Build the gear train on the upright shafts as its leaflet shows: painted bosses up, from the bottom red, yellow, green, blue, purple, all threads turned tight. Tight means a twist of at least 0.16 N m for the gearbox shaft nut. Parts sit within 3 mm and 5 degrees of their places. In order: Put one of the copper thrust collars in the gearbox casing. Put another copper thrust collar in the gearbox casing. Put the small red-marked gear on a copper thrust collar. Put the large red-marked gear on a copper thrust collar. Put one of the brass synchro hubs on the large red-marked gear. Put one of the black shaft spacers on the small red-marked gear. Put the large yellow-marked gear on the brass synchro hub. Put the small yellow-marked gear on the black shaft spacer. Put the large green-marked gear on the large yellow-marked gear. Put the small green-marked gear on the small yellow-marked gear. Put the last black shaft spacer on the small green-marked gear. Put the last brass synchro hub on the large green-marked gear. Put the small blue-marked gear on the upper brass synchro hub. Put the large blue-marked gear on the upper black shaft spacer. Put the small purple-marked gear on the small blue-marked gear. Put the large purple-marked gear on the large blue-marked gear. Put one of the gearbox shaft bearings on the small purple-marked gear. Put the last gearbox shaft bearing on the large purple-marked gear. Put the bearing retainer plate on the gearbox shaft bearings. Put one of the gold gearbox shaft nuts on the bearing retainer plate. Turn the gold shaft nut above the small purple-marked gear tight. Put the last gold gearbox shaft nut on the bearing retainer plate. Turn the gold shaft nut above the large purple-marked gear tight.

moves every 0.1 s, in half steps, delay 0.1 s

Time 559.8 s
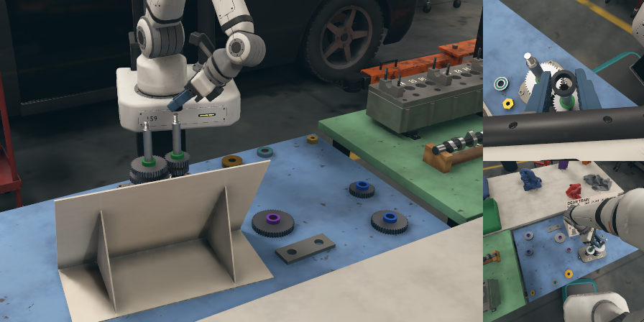C528 R462659613428567520526500596028e470558663

R500500500
hold
hold
hold
R500508500
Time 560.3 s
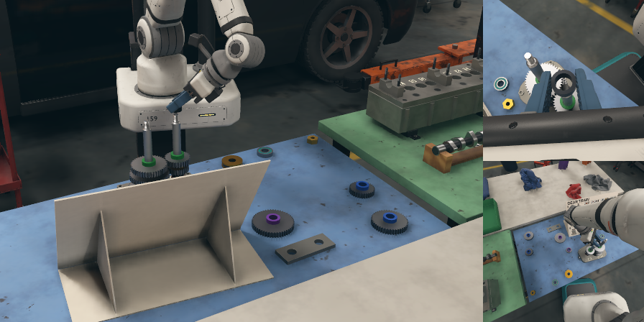C528 R462660613428567520526500596028e470558662

R500518500
R500526500
R500530500
R500530500
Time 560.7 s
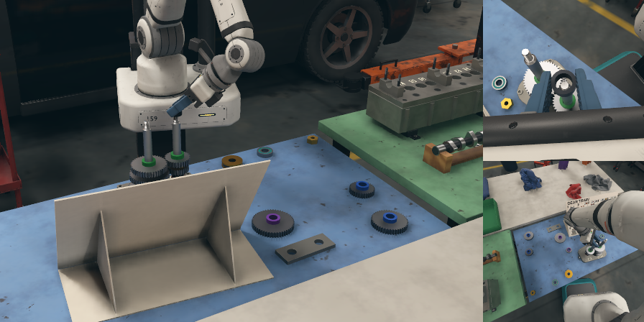C528 R462663613428567520526500596028e471560660

R500532500
R500536500
R500544500
R500560500
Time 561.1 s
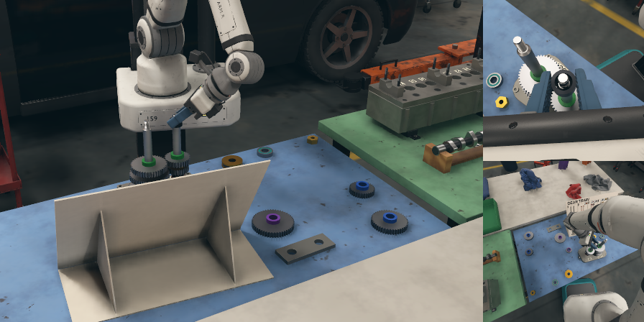C528 R462671613428567520527500596028e473563656

R500570500
R500562500
R500546500
R501530502
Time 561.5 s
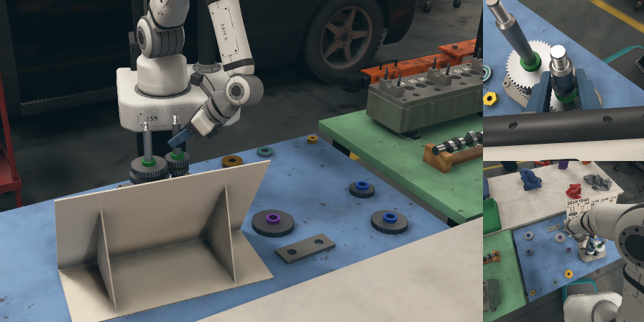C528 R462684613428567520527500596028e477569649

R500518500
R500508500
hold
hold
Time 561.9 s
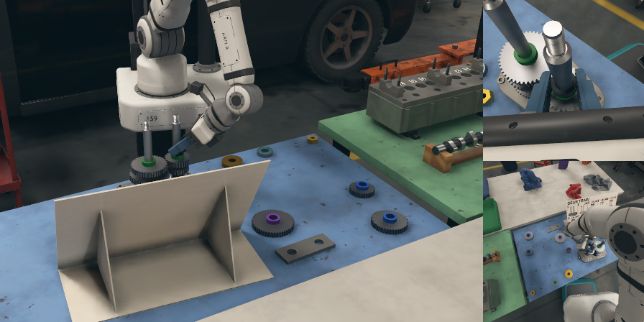C528 R462688613428567520526500596028e479571646

R500500500
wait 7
R500500500500500500511
hold
hold
hold
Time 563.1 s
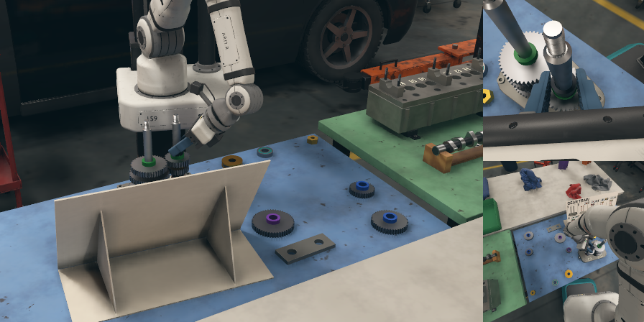C528 R462688613428567520526500596034e479571646

hold
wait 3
R512492498
R527484497500504500500
R544480506500518500500
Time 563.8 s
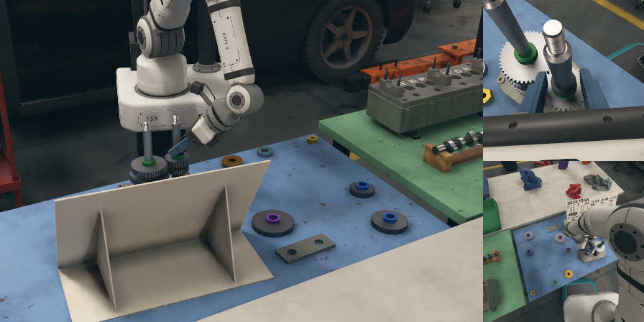C528 R463688613428567520526500596039e479571647

R557482518500532500500
R565490535500544500500
R565500547500550500534
R561514555500554500500
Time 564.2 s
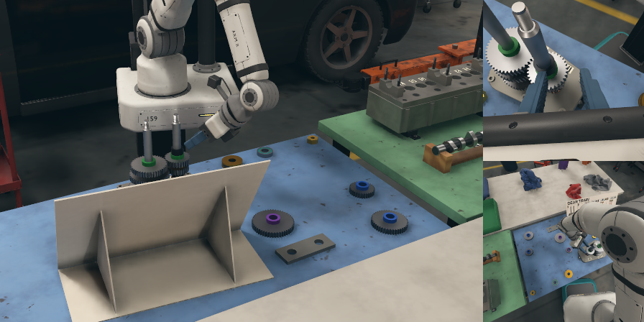C528 R475684617434567535547500588039e482573647

R559526560500556500500
R553536566499554498500
R548546572501554497500
R543556576502556499500
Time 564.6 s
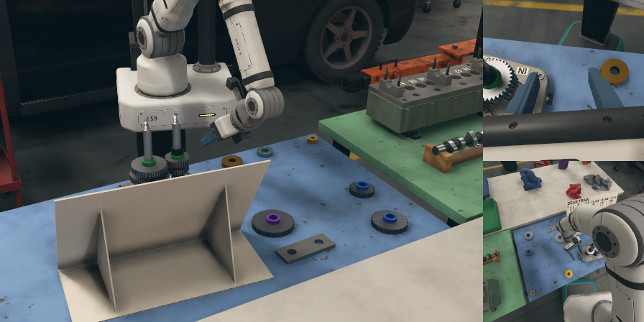C528 R487689630453567557577501563064e484576644

R537564576500554500500
R530562568499548498500
R522554556499542498500
R513542538500530500500
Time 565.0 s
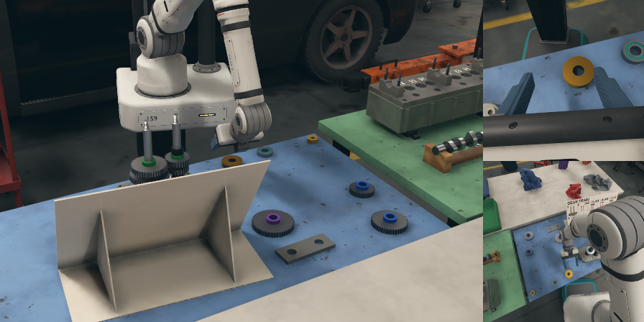C528 R495702646478567571596500529073e486580641

R506532523500520500500
R504516511
hold
R500500500
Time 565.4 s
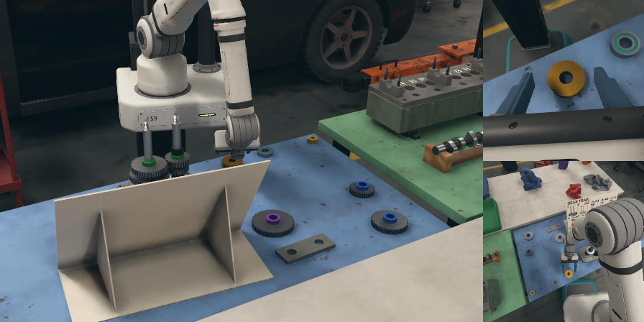C528 R497709652490567574599500514073e486583638

hold
R499504503
R499520509
R500536517
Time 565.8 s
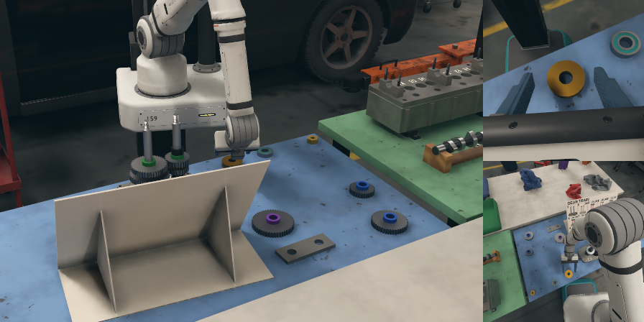C528 R497709652490567574599500514073e486583638

R500540517499502498500
R499536515
R498526513
R500518511
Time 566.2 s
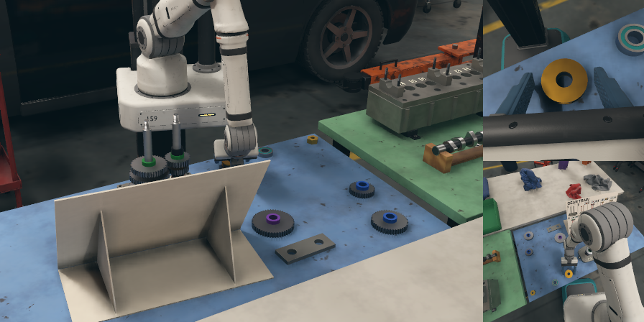C528 R497718656491567574599499513073e488589635

R499510504
hold
R500500500
R500500500500500500467
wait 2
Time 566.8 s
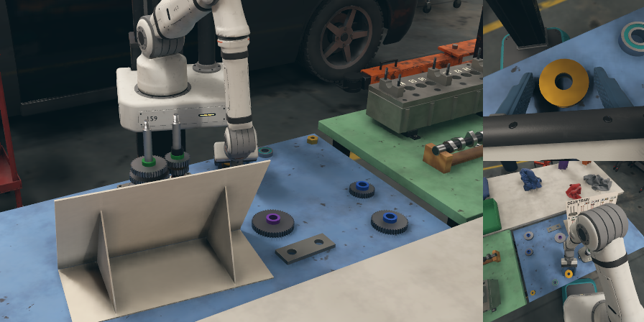C528 R497720657491567574599500513073e490591634

hold
hold
hold
hold
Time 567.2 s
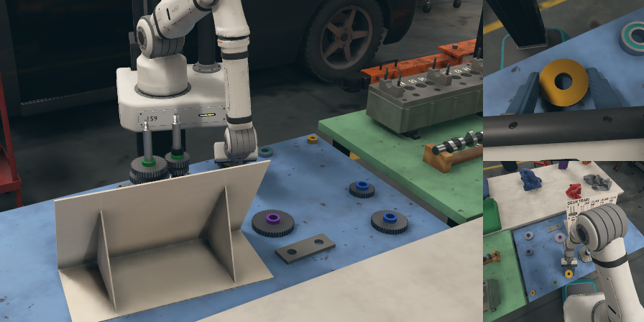C528 R497720657491567574599500513057e490591634

hold
R499484498
R500464494
R497438486500502500500
R493416479500504500500
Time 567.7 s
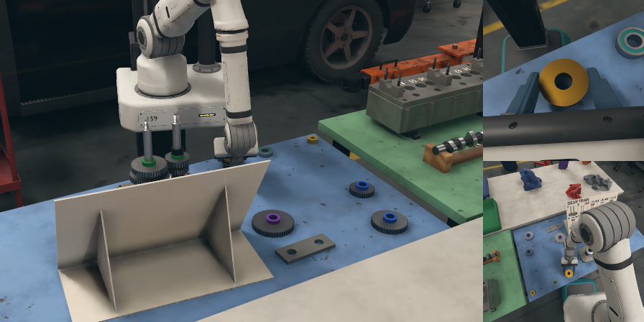C528 R497715656491567574599500513057e488588635

R486400473500508500500
R482392468500510500500
R476390462501510502500
R473392459503512501500
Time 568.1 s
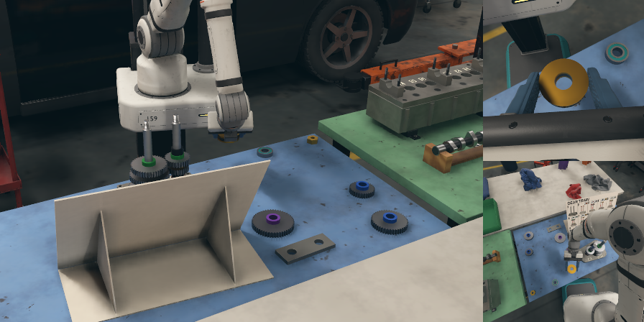C528 R494693649496568573600500506057e478573644

R468394456502514499500
R463398454502516499500
R455404450501518502500
R449412446501520502500
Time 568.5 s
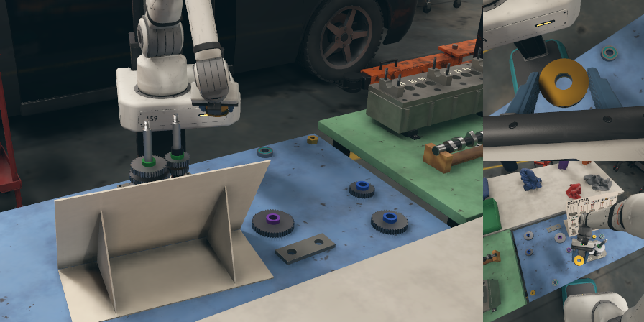C528 R487670639504567574600499495057e465562653

R441422440502524499500
R433434436502526499500
R423450431500526500500
R418466429500528500500
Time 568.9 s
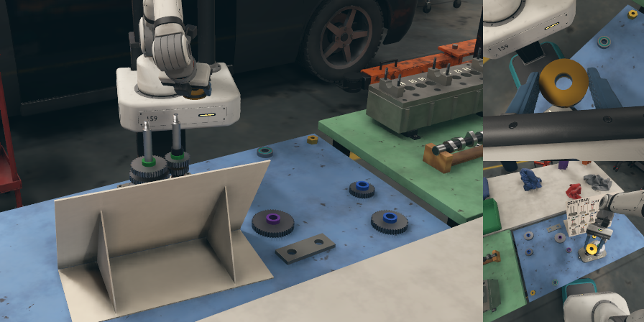C528 R473654625518567572597499476057e454558657

R414486428501528502500
R414506430501526502500
R427524443500522500500
R443534458500518500500
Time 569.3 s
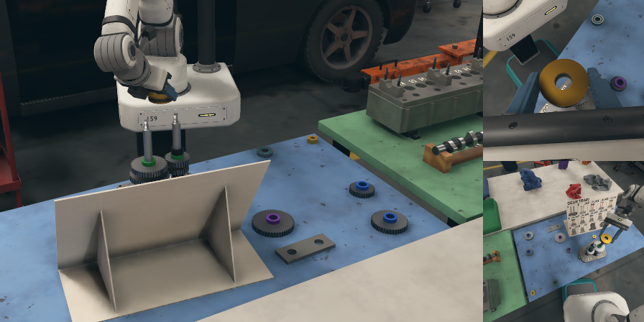C528 R455652609532567567590500457057e443562650

R468538475500512500500
R488534489500506500500
R497520499
R501506502498502501500
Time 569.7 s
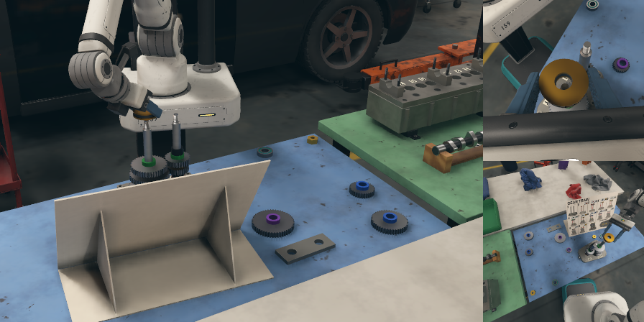C528 R449659605538567565586500450057e437567643

hold
R500498500500500500500
R500502500
R500510500
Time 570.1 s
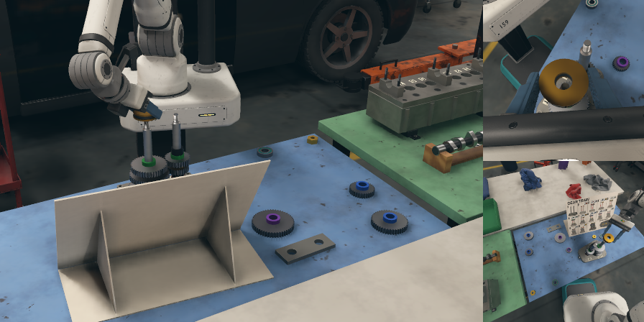C528 R449660605538567564586500449057e437567643

R501516502
R500524500
R500528500
R500530500
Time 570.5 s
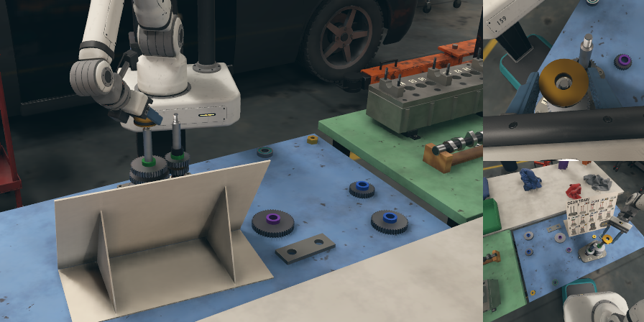C528 R449664605538567564586500449057e437569642

R500532500
R500536500
R498542501
R500558500
